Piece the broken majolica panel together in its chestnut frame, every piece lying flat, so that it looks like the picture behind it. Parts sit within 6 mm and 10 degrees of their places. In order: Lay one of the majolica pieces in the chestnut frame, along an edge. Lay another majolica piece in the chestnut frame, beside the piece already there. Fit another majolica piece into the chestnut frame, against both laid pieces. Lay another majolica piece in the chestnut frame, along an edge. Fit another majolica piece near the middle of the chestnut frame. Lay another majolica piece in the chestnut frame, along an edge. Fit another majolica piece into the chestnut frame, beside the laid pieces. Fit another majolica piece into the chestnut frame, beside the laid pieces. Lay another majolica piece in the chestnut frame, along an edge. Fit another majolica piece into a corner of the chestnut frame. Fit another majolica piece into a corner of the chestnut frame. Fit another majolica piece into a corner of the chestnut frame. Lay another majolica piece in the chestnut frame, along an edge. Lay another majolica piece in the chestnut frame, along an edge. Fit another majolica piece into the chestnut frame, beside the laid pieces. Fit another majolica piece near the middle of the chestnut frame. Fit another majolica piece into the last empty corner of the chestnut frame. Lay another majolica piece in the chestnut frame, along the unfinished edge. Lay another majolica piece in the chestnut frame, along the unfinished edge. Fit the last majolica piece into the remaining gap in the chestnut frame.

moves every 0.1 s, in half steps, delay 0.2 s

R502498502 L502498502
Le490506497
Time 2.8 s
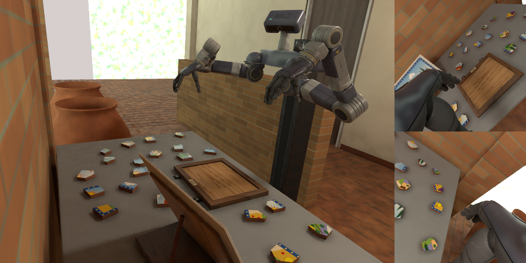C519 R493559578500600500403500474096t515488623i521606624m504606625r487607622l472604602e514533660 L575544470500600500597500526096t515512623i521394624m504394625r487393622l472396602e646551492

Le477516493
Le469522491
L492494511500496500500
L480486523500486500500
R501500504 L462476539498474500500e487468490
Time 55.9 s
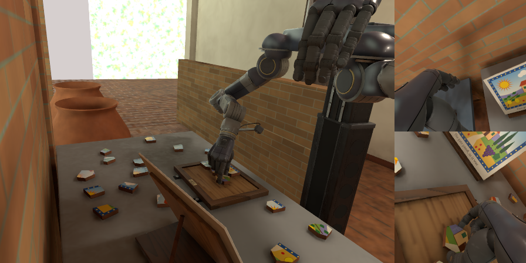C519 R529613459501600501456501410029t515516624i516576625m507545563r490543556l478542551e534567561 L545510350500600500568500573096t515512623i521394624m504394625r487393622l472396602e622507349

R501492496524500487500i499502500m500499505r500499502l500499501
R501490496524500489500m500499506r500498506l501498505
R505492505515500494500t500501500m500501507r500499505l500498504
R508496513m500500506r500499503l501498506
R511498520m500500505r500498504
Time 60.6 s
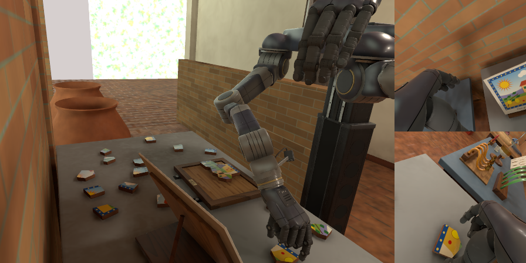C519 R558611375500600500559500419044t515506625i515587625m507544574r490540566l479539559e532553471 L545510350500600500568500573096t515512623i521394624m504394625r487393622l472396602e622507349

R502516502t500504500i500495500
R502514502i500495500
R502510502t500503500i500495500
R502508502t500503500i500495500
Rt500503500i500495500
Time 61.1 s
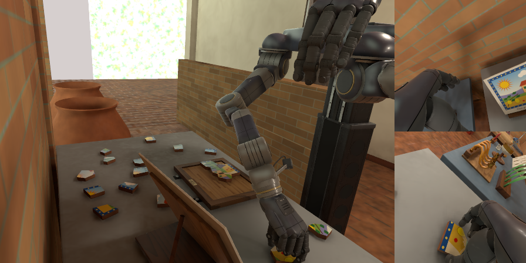C519 R558615375500600500558500419036t515511625i515579625m507544574r490540566l479539559e534555471 L545510350500600500568500573096t515512623i521394624m504394625r487393622l472396602e622507349

Rt500499500i500499500
Rt501505500i501495500m500500499r500500499
Rt501511499i501489498m500500497r500500497l500501498
Rt501515498i501485497l501500497
R501496504m500500497r500500497l501501497
R501476508t501516498i502485498m500500497r500500497l501501498
R500456516500502502500m500500497r500500497l501500498
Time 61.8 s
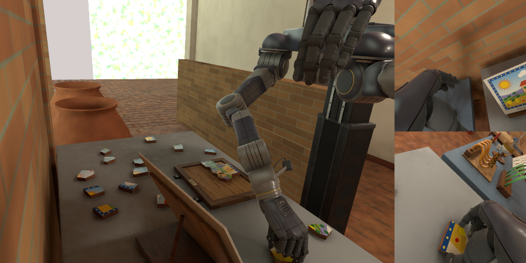C519 R558616375500600500558500419033t515513624i515576625m507544571r490540563l479539557e534555471 L545510350500600500568500573096t515512623i521394624m504394625r487393622l472396602e622507349

R493454549500504502500m500500497r500500497l500500498e451496547
R489462589500506500500m500500497r500500497l500500498e436510582
R487468613500508498500e439520602
R486470621500510498500i501485497m500500497r500501498l500501498e450520608
R486480623500510500500e463522612
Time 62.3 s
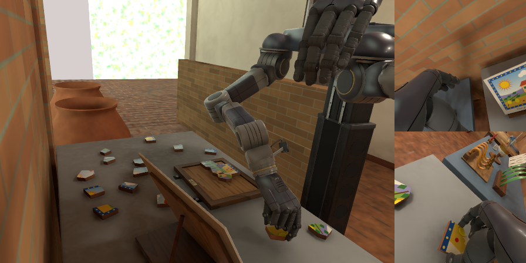C519 R555605392500600499555500416032t515513624i516576626m507544567r491540559l479540554e521556488 L545510350500600500568500573096t515512623i521394624m504394625r487393622l472396602e622507349

R486488625502508500500m500500497r499501498l500501498e477524616
R486496625502508500500e491526618
R486504625502510498500e504526624
R486510625502510498500m500501499r500502499e518524628
R486512625502508500500e530518630
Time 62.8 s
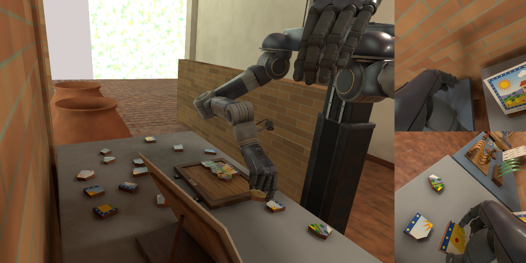C519 R551603425500600499546499411032t515513624i516576625m507544563r490541557l478541551e516564521 L545510350500600500568500573096t515512623i521394624m504394625r487393622l472396602e622507349

R487516619502508500500e540510625
R486518607502508500500
R490514583
R496510558502502498500
R498506530
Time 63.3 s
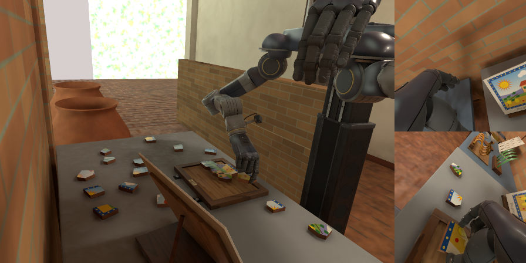C519 R547607454500600499540499408033t515513624i516576625m507545563r490543556l478541551e527566554 L545510350500600500568500573096t515512623i521394624m504394625r487393622l472396602e622507349

hold
R500500502502500500500
hold
R502500502
R500506500
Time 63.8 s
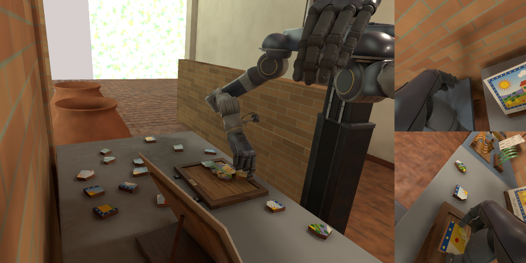C519 R547607458500600500539500408033t515513624i516576625m507545563r490543556l478541551e529565558 L545510350500600500568500573096t515512623i521394624m504394625r487393622l472396602e622507349

R498514500
R498518500
R500518500
R500516500
R502512502
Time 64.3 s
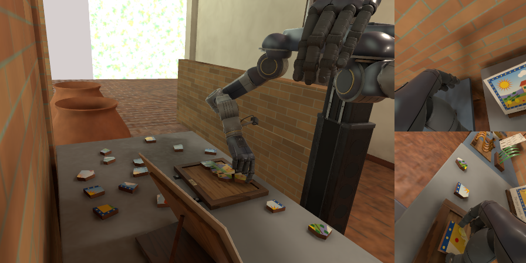C519 R546611458500600500539500408033t515513624i516576625m507545563r490543556l478541551e530566557 L545510350500600500568500573096t515512623i521394624m504394625r487393622l472396602e622507349

R502506502
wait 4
R500500502
hold
hold
R500502502t500509499i500492499
R500502502500500498500t500501500i500499500
R502500502502500500500t500499500i500501500
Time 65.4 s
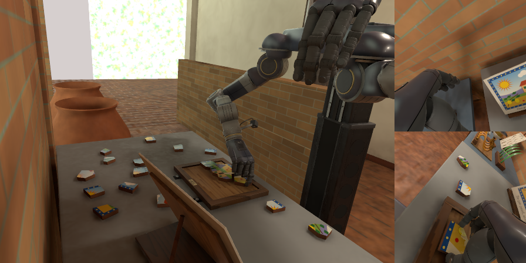C519 R546613458500600500539500408033t515513624i516576625m507545563r490543556l478541551e530567558 L545510350500600500568500573096t515512623i521394624m504394625r487393622l472396602e622507349

R502500500503500505500t500497500i500503500
R502496498511500508500t500496500i500503500
R502492498517500509500
R504490499521500509500t500499500i500504500m500499502r500499502l500499501
R504492499523500509500t500502500i500503500m500499506r500500504l500499503
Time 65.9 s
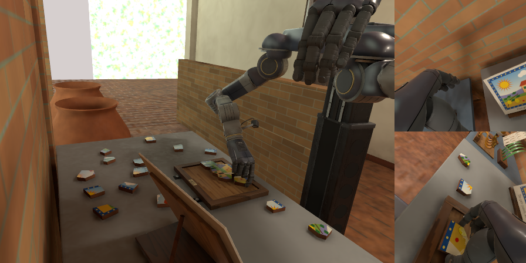C519 R546613457498600504539505408037t515510624i515579625m507545563r490543556l478541551e528567555 L545510350500600500568500573096t515512623i521394624m504394625r487393622l472396602e622507349

R501494506515500506500m500500507r500499504
R496496516m500500506r500498507l501499505
R495498521m500500506r500498505l500499503
R495500523r500499505l500500503
R495500520r500500502l500500502
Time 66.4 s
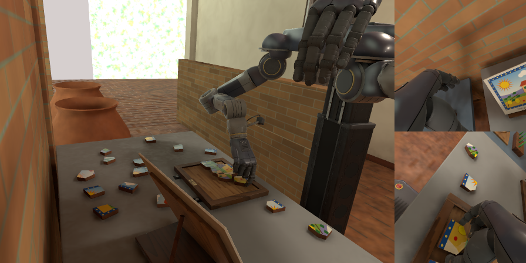C519 R545611459492598519538521410039t515510624i515583625m507544569r490541561l478540555e522564547 L545510349500600500568500573096t515512623i521394624m504394625r487393622l472396602e622507349

R496500514
R499500508
Rl501500501
hold
hold
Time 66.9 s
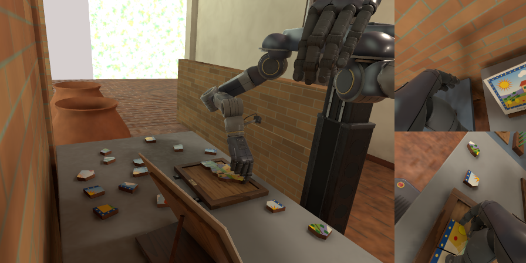C519 R544611463492598519538520410038t515510624i515583625m507544573r490540565l479540559e523563551 L545510350500600500568500573096t515512623i521394624m504394625r487393622l472396602e622507349

R502492502t500497500i500503500
R504486499
R510474489500498498500m500500501
R520464477499496496500r500500501l500499501
R540468445497492492500e472500429
R561478416498488486500e469506392
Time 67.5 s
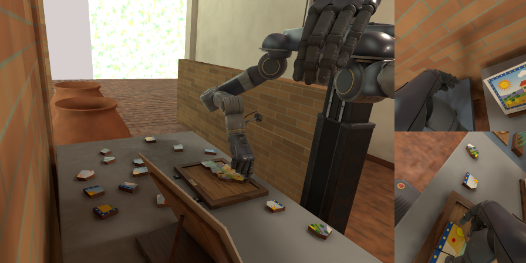C519 R545607461493598519539520410042t515508624i515586625m507544574r490540565l479540559e521563547 L545510350500600500568500573096t515512623i521394624m504394625r487393622l472396602e622507349

R573484400498486484500e480508376
R576490396499486482500e492506374
R576498396499486482500e506504378
R576506398499486482500e517504383
R576514396497484481500e529500387
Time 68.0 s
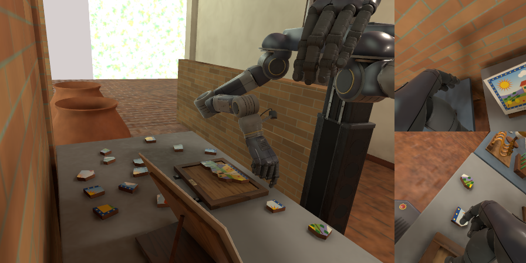C519 R563602436505598518552513416043t515507624i515586625m507544574r490540566l479539560e517564514 L545510350500600500568500573096t515512623i521394624m504394625r487393622l472396602e622507349

R574518396496484483500e538496390
R571520401498486484500e548494396
R566522409500486484500e554494405
R549518430500490488500e547494428
R531512456497494492500e533494454
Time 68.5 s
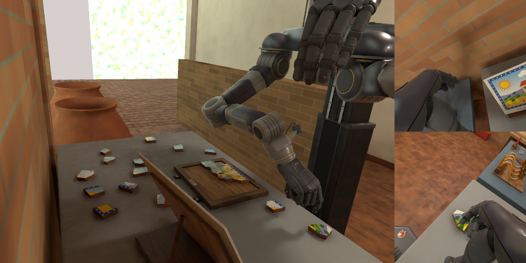C519 R582606410517596520565505424043t515507624i515586625m507544574r490540566l479539560e525563489 L545510350500600500568500573096t515512623i521394624m504394625r487393622l472396602e622507349

R513506480e517498480
R503502496
hold
hold
R500510502t500504500i500496500
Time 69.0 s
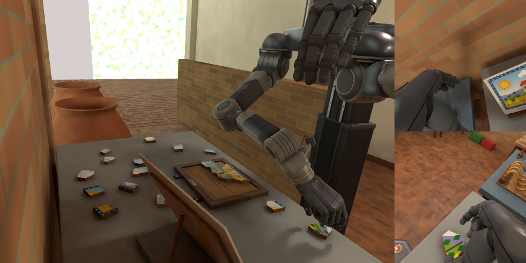C519 R590609399522595521569500428043t515507624i515586625m507544574r490540566l479539560e532562478 L545510350500600500568500573096t515512623i521394624m504394625r487393622l472396602e622507349

R500520502t500505500i500495500
R502522502i500495500
R502518502t500504500i500495500
R499516504t500503500i500495500
R499516504t500503500i500495500
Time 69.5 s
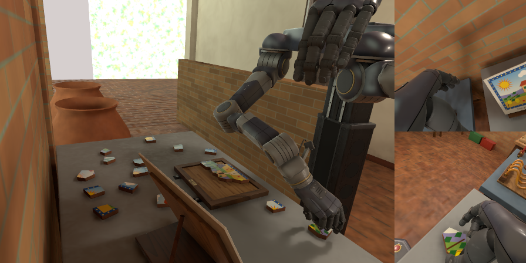C519 R590613399522595521569500428036t515512624i515581625m507544574r490540566l479539560e534563478 L545510350500600500568500573096t515512623i521394624m504394625r487393622l472396602e622507349

R502512502t500503500i500495500
R502508502t500504500i500495500
Rt500499500i500495500
Rt500503500i500497500r500500499
Rt500509499i501492499m500500497r500500497l500501498
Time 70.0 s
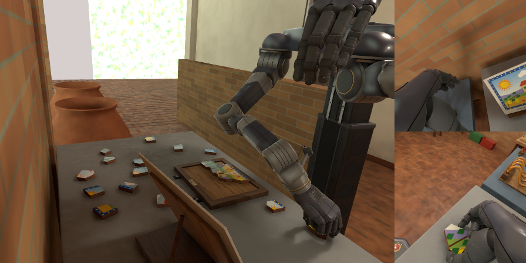C519 R590616399522595521569500428030t515515624i515575625m507544574r490540566l479539560e534565479 L545510350500600500568500573096t515512623i521394624m504394625r487393622l472396602e622507349

Rt501516498i502487497l501500497
Rm500500497r500500497
R502496502t501516498i501485497m500500497r500500497l501500497
R499476506500504500500m500500497r500500497
R490456513500514500500m500500497r500500497l500500498
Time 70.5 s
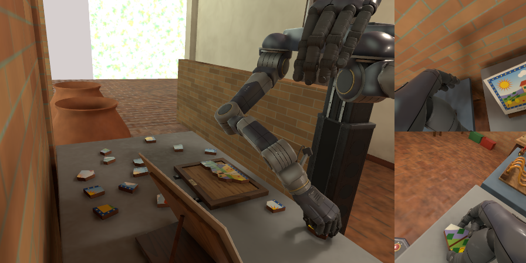C519 R590616399522595521569500427028t515516624i516573625m507544571r490540563l479539557e534565479 L545510350500600500568500573096t515512623i521394624m504394625r487393622l472396602e622507349

R469456534502538502500m500500497r500500497l500500498e455504560
R447468557502564500500e447522601
R439472570500578500500m500500497r500501497l500501498
R439474572500582500500
R441480570500582500500m500500497l500501498
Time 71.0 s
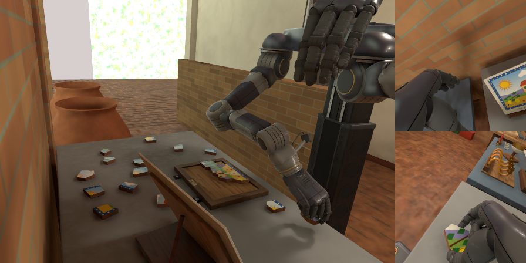C519 R581607408528595512539501408027t515517625i515574625m507544567r491540559l479539554e524569499 L545510350500600500568500573096t515512623i521394624m504394625r487393622l472396602e622507349

R442486568500582500500
R440492568500582500500m500501498r499501499l500501499
R439500570502582500500
R439504570502582500500e581540568
R439506570502584500500t500515497r500502499l500501499e567526554
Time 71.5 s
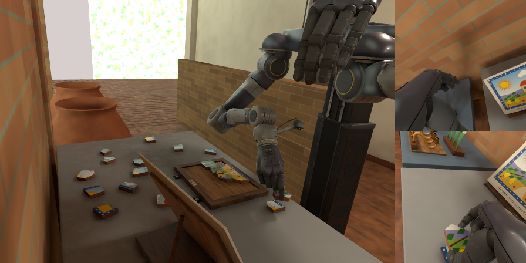C519 R566603424530595490470499405027t515517625i515574625m507544564r490541557l479540552e533581524 L546510350500600500568500573096t515512623i521394624m504394625r487393622l472396602e622507349

R440512568504584501500e551516540
R442516568504582501500e539510526
R444516565504576503500e530508516
R451516560504570503500e527510506
R463514549502556500500e524510500
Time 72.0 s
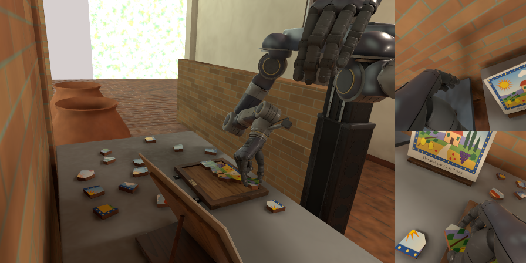C519 R547605443512595470408500461028t514517624i515574625m507545563r490543556l478542551e551588540 L545510350500600500568500573096t515512623i521394624m504394625r487393622l472396602e622507349

R475512535502538500500e519508497
R487508518504520501500e511506494
R497504508
hold
hold
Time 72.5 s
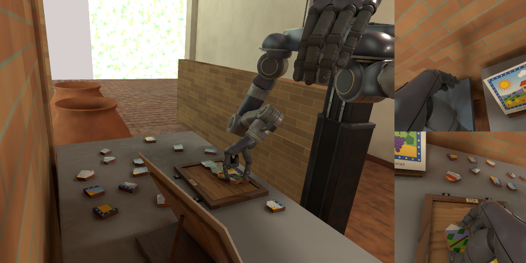C519 R539607451500595468400500498028t514517624i515574625m507545563r490543556l478542551e555590540 L545510350500600500568500573096t515512623i521394624m504394625r487393622l472396602e622507349

hold
hold
R501510504500502500500
R501520504500506500500
R499520504
R501518504500502500500
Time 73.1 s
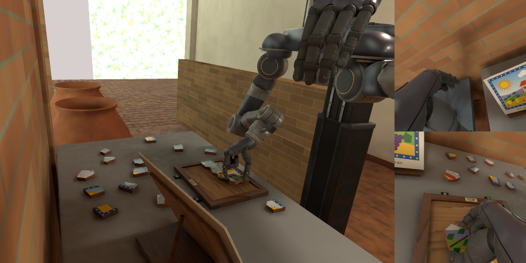C519 R539609452500595469400500500028t514517624i515574625m507545563r490543556l478542551e554589540 L545510350500600500568500573096t515512623i521394624m504394625r487393622l472396602e622507349

R501514506
R501506506t502515498
R501502506
R503502507
hold
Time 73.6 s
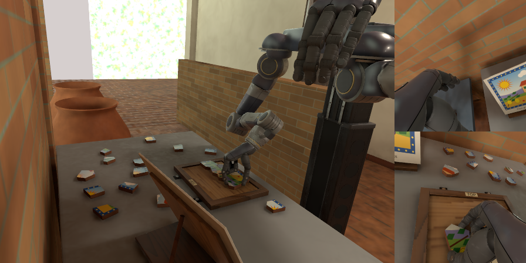C519 R539613452499595469400500502028t514517624i515574625m507545563r490543556l478542551e553588542 L545510350500600500568500573096t515512623i521394624m504394625r487393622l472396602e622507349

hold
hold
R502500502498500500500t501507499i501492499
Rt500499500i500499500
R502498502t500498500i500501500
R502496502t500497500i500503500
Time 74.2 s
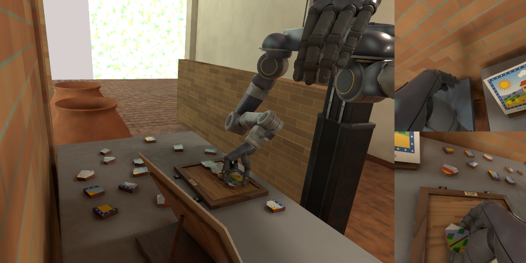C519 R539613453499595469400500502028t515517624i515574625m507545563r490543556l478542551e552588543 L545510350500600500568500573096t515512623i521394624m504394625r487393622l472396602e622507349

R502488502t500497500i500504500
R500480502502500500500t500494500i500507500m500499503r500499502l500499501
R489472506t500496500m500499507r500497504l501498505
R470468512504498501500t500498500m500498507r500499505l500499504
R436474523510494499500m500499507r500499503l501498504
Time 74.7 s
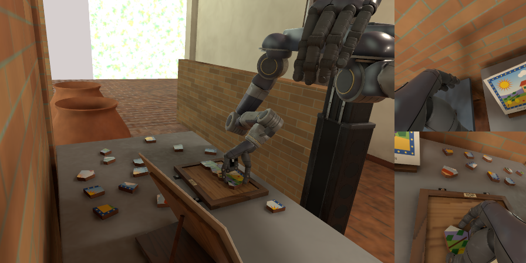C519 R538610453499595470400500502036t515511624i515580626m507544564r490543557l478541551e553589541 L545510350500600500568500573096t515512623i521394624m504394625r487393622l472396602e622507349

R409482531514490500500m500500505r500501504l500499504
R392484537516488502500l501499504
R387484540516488502500r500501503l500500504
R387484538516488502500r500500502
R387486538518488503500l500500501e441462520
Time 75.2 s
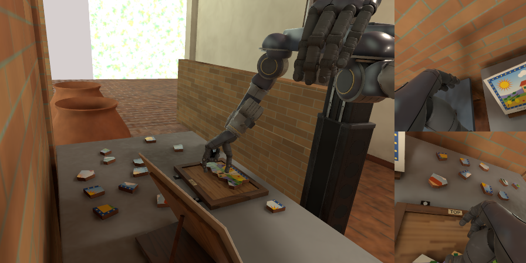C519 R519605460501598479400500495038t515510624i515583625m507543573r490542563l478539557e551587544 L545510350500600500568500573096t515512623i521394624m504394625r487393622l472396602e622507349

R387490540518488503500e438456521
R385494540516488504500r500499501e445456520
R385500538516488504500e451456517
R387502540516488504500e454456511
R387504540518488505500r500499501e456456508
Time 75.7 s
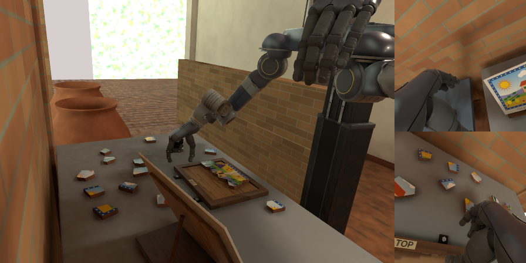C519 R488602470501600496401500483038t515510624i515583625m507544574r490541565l478539560e536577549 L545510350500600500568500573096t515512623i521394624m504394625r487393622l472396602e622507349

R387508540517488507500e457458502
R387510538515488506500e460458496
R389512538515488506500e463460489
R389514540517488509500e464462481
R391516541517488509500e463464474
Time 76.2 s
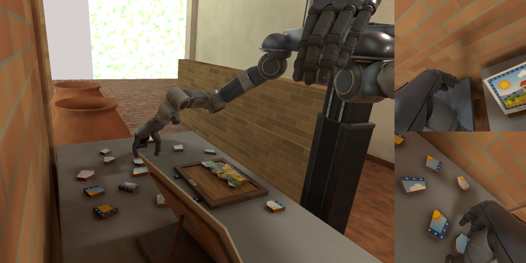C519 R456604481497599512404501471038t515510624i515583625m507544574r490540566l478539560e523564550 L545510350500600500568500573096t515512623i521394624m504394625r487393622l472396602e622507349

R402516536513490508500e466468469
R414514532511490508500
R431512526511492506500
R451510519509494505500
R476506511
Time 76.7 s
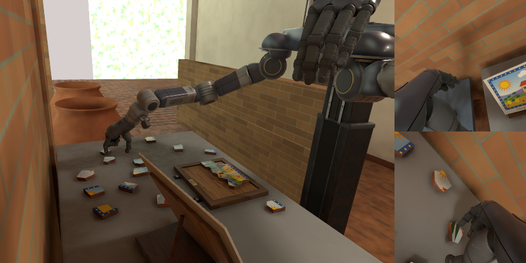C519 R425608492490596525408500461038t515510624i515583625m507544574r490540566l478539560e513553540 L545510350500600500568500573096t515512623i521394624m504394625r487393622l472396602e622507349

R495504507
R502500502
hold
hold
hold
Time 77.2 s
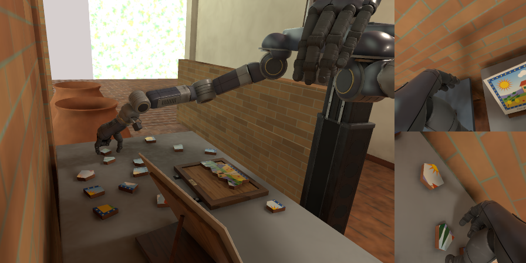C519 R419609494487595528409500459038t515510624i515583625m507544574r490540566l478539560e512553539 L545510350500600500568500573096t515512623i521394624m504394625r487393622l472396602e622507349

hold
R504500501
hold
R502500502
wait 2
R502508500t500505500i500495500
R504518501
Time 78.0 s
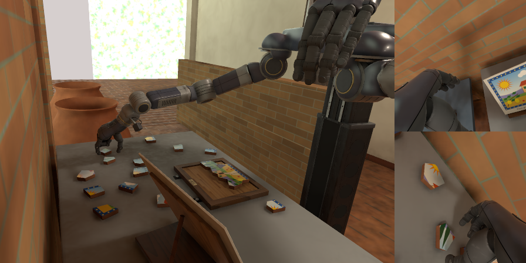C519 R420609494487595528409500459038t515510624i515583625m507544574r490540566l478539560e512553539 L545510350500600500568500573096t515512623i521394624m504394625r487393622l472396602e622507349

R504522501i500495500
R502520502t500504500i500495500
R502518502t500504500i500495500
R502514502i500495500
R502510502t500504500i500494500
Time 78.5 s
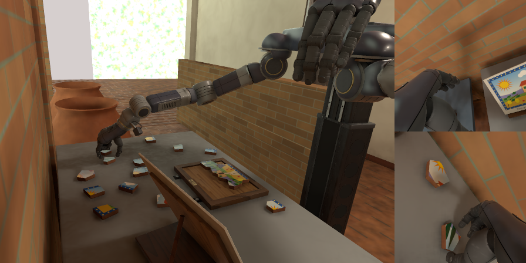C519 R420613493487595528409500459030t515515624i515577626m507544574r490540566l478539560e512554537 L545510350500600500568500573096t515512623i521394624m504394625r487393622l472396602e622507349

R502508500t500504500i500494500
Rt500504500i500499500
Ri501495499r500500499
Rt501508499i501491498m500500498r500500497l501500498
Rt502513498i502486497m500500497
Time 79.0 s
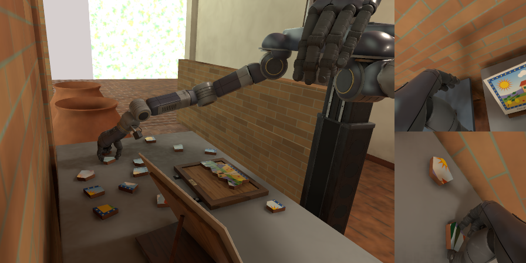C519 R420616493487595528409500459024t515519625i515572626m507544574r490540566l478539560e513555536 L545510350500600500568500573096t515512623i521394624m504394625r487393622l472396602e622507349

Rt502513497m500500497r500500497l501501497
R504496503t502515497i502485497m500500497r500500497l501500497
R506478501500498500500t502515497m500500497r500500497
R512458500500490500500i502484496m500500497r500500497l500500498
R537456493500464500500m500500497r500500497l500500498e514498555
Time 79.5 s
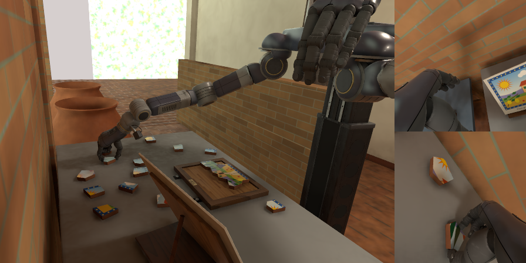C519 R420616493487595528409500459022t515520624i515571625m507544570r490540562l479539556e513555537 L545510350500600500568500573096t515512623i521394624m504394625r487393622l472396602e622507349

R567468487500438500500m500500497l500500498e529506575
R583476486500426500500m500500497r500501497l500501498e538510574
R585478484498422500500
R583480484498420498500m500501498l500501498
R581482484500420498500
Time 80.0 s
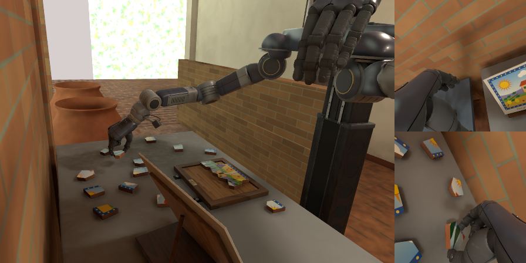C519 R434607490475595520438500422022t516520624i515570625m507544565r491540558l479540553e521557555 L546510350500600500568500573096t515512623i521394624m504394625r487393622l472396602e622507349

R583486482500420498500m500501498r499501499l500501499
R583488482498420498500
R581492484498420498500e502500502
R581496484500420498500r500502499e492494497
R579500483500420498500e488494488
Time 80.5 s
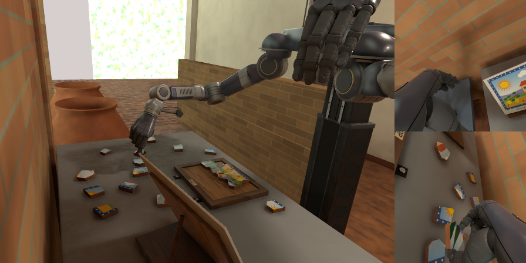C519 R456603484469595498508500400023t516520624i515570625m507545563r490541556l478541551e525558561 L545510350500600500568500573096t515512623i521394624m504394625r487393622l472396602e622507349

R580502481500420498500e483494481
R580502481500420498500e479492477
R579506483500420498500e476490472
R580508481500420498500e473490466
R578508481500420498500e472490459
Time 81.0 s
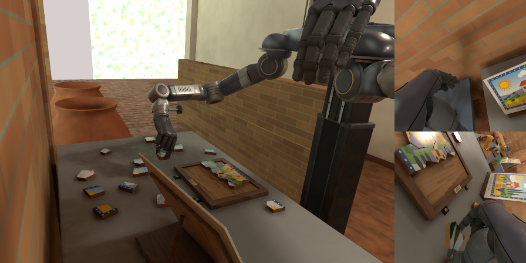C519 R478603478479595477574501433023t516520624i515570625m507545563r490543556l478541551e521557556 L545510350500600500568500573096t515512623i521394624m504394625r487393622l472396602e622507349

R578510481500420498500e472490456
R578512481500422498500e472490454
R569512482500430500500e476492454
R561510485500438500500e480494455
R550508487500450498500e483494461
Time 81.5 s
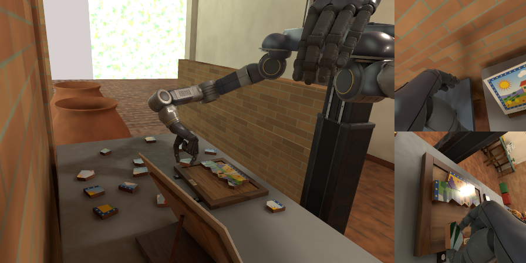C519 R500606472500595469600500501023t516520624i515570625m507545563r490543556l478541551e515554546 L545510350500600500568500573096t515512623i521394624m504394625r487393622l472396602e622507349

R538506491500464498500
R521502497500480500500
hold
hold
hold
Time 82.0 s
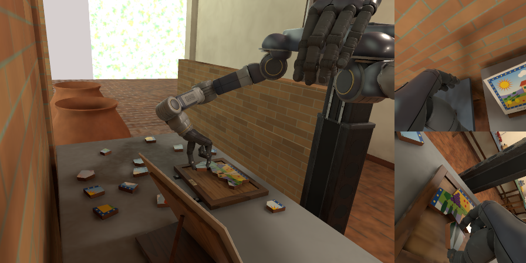C519 R510608470511595471594500535023t516520624i515570625m507545563r490543556l478541551e512554540 L545510350500600500568500573096t515512623i521394624m504394625r487393622l472396602e622507349

hold
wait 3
R504506503
R504516503500498500500
R504520503
R504518503
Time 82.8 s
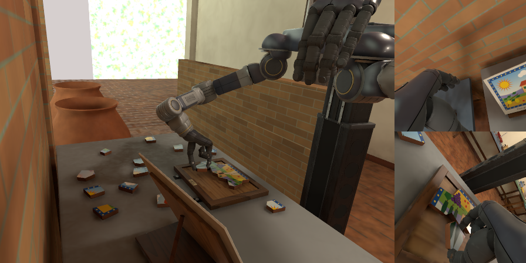C519 R511609470511595471593500536023t516520624i515570625m507545563r490543556l478541551e513554539 L545510350500600500568500573096t515512623i521394624m504394625r487393622l472396602e622507349

R504514503
R502510502
R500506502
hold
R502500502
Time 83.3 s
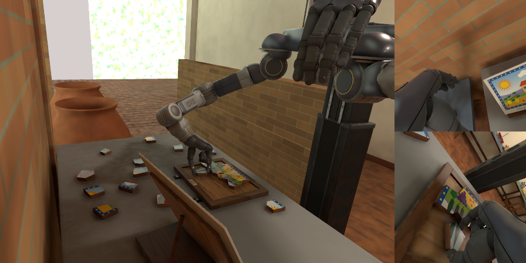C519 R511613470511595471593500536023t516520624i515570625m507545563r490543556l478541551e513556539 L545510350500600500568500573096t515512623i521394624m504394625r487393622l472396602e622507349

hold
Rt500512498i501489498
R502500502502500500500t500504499i500496499
Rt500499500i500501500
R500500500t500498500i500502500
R498498500501500494500t500497500i500503500
R496494499504500484500t500497500i500503500
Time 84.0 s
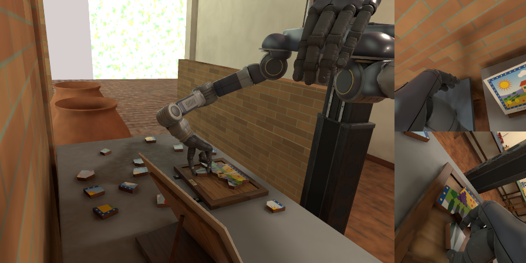C519 R511613470511595472593500536025t515518624i515572625m507545563r490543556l478541551e513556539 L545510350500600500568500573096t515512623i521394624m504394625r487393622l472396602e622507349

R494492499507500479500
R494492499510500473500t501500500i500503500m500499504r500499502l500499502
R496492501510500473500t500501500m500498507r500498506l500499503e489490454
R505494505507500483500m500499509r500499504l501497504e493490477
R513498508r500497504l501499505
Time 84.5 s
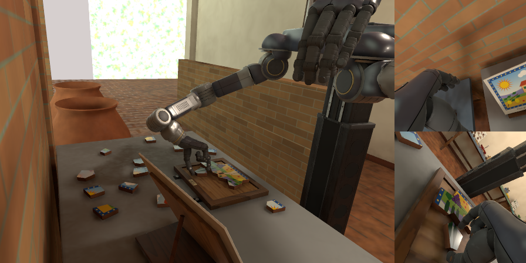C519 R510612470529593478591480536029t515516624i515576625m507544564r490542557l478541552e511555531 L545510350500600500568500573096t515512623i521394624m504394625r487393622l472396602e622507349

R517498511m499501505r500498504l500500503e498494514
R519498511t500501500l500500503e498492516
R517500511e502496516
R515500510r500501501
R513500508r500501501l500500501
